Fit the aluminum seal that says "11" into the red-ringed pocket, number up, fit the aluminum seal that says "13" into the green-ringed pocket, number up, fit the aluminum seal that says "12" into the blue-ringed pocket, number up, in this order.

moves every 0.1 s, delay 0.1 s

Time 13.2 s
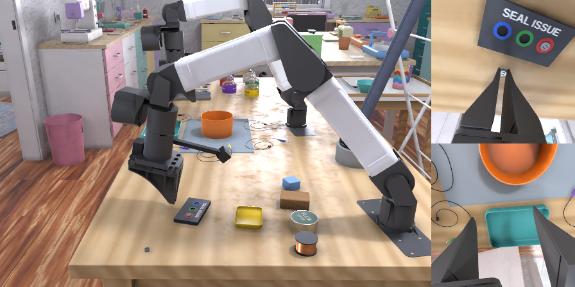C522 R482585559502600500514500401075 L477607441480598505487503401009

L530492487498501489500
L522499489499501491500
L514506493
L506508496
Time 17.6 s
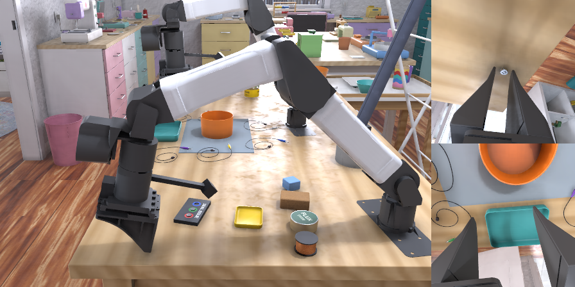C522 R483585559502600500514500401075 L469611404474597498512501401021

L500506499
hold
hold
L501506499500500499488
hold
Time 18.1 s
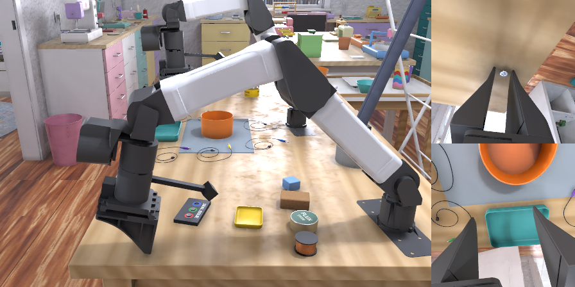C522 R482585559502600500514500401075 L469611403474596498509501400021

hold
L500506498499501499497
L501505498
L502499499
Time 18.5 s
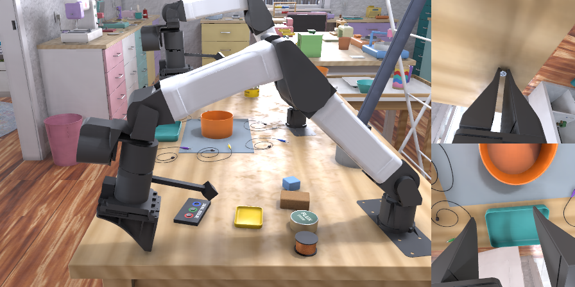C522 R482585559502600500514500401075 L469611404474596499509502400009

L505493504499501498500
L511487515499504496500
L516481530499509494500
L521479544499511493500
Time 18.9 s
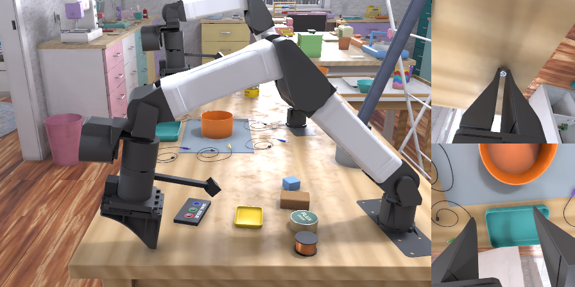C522 R483585559502600500514500401075 L471609407478598499506501400009

L525481551500511493500
L528485554500511494500
L531490553500510493500
L531495550500509493500
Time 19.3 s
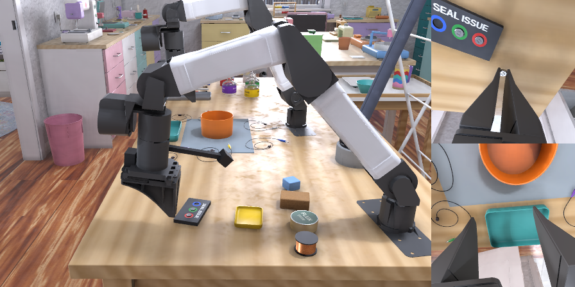C522 R482585559502600500514500401075 L480604425486599502493501400009

L529498545500508493500
L523501536499508494500
L517504527499507495500
L510506516500505497500
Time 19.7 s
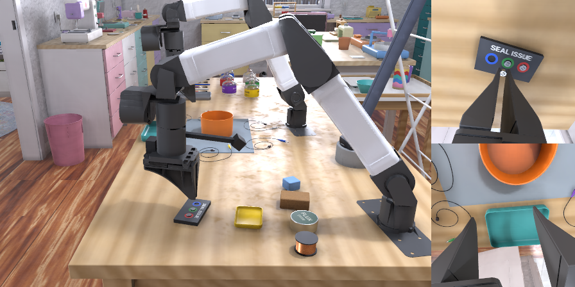C522 R482585559502600500514500401075 L489604439494600503483502402009

L504509508
L502511503
L500511501
hold
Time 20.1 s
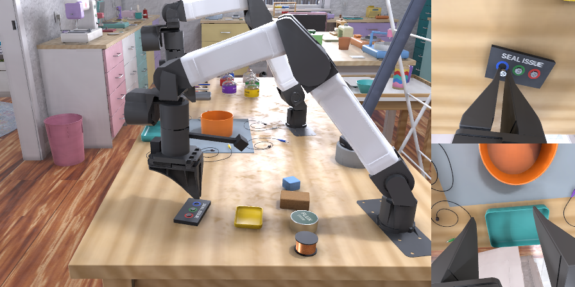C522 R483585559502600500514500401075 L490606442496600503480502402009

hold
hold
L502507500500499499500
L502511499499498499500
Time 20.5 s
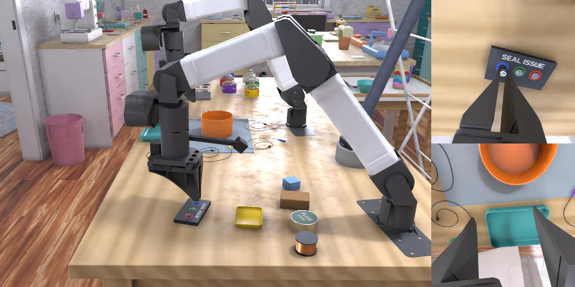C522 R482585559502600500514500401075 L490607442496600503481502402009

L501513500
L499511499
L497508501500500500500
L496508502500499501500
L495508502
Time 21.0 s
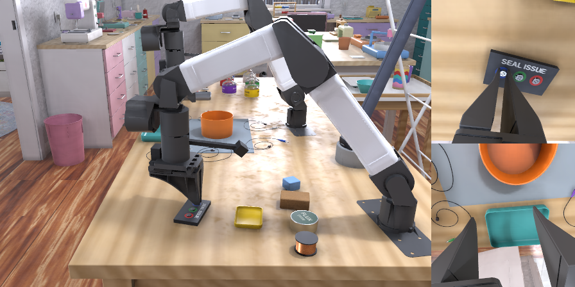C522 R482585559502600500514500401075 L490609442496600503481502402009

L496508500500499501500
hold
hold
L498504500500500501506
L498501500500501501512
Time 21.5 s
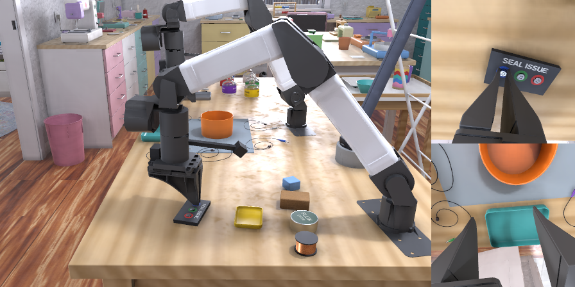C522 R482585559502600500514500401075 L489610442495600503482502402011

hold
hold
hold
L498493500
L498482500500500501529
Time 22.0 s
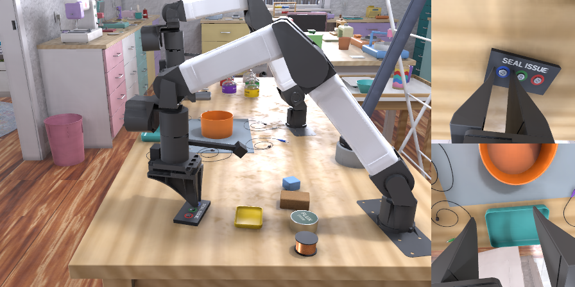C522 R482585559502600500514500401075 L489609442495600503482502402021

L501466501
L505453501500500501533
L508449499
L509454499
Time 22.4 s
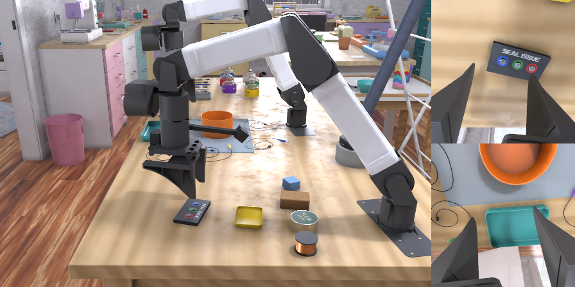C522 R482585559502600500514500401075 L491597442495600503482502402075

L507469499
L504484500
hold
hold
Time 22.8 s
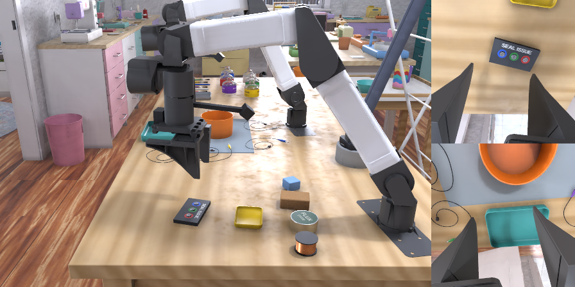C522 R482585559502600500514500401075 L493590442496600503482502402075

hold
hold
hold
hold
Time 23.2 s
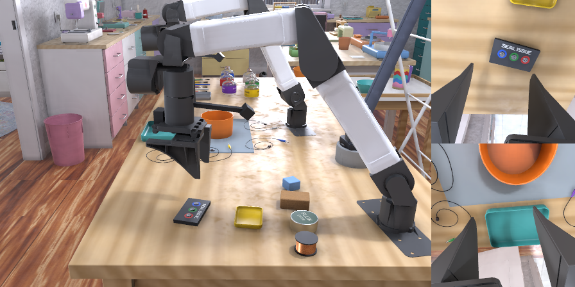C522 R482585559502600500514500401075 L493590442496600503482502402075

hold
hold
hold
hold
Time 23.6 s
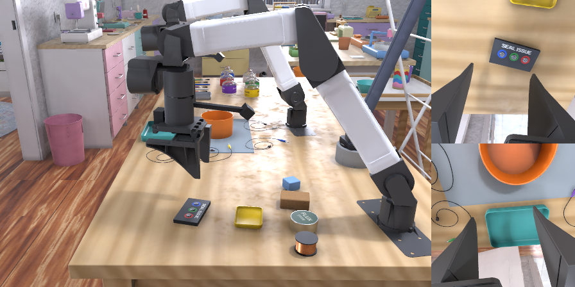C522 R482585559502600500514500401075 L493590442496600503482502402075

done
